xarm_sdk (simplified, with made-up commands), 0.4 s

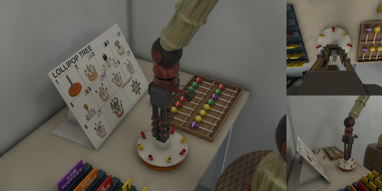R 425 -50 109, 0 -1 -100, 16 -99 1, 31. Base. Camera -16 556 788, 53 -61 -59, -76 -65 0
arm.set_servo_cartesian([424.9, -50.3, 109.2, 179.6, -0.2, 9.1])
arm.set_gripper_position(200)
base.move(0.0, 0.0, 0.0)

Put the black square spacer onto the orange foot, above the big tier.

arm.set_servo_cartesian([425.0, -50.4, 108.9, 179.6, -0.1, 9.1])
arm.set_gripper_position(285)
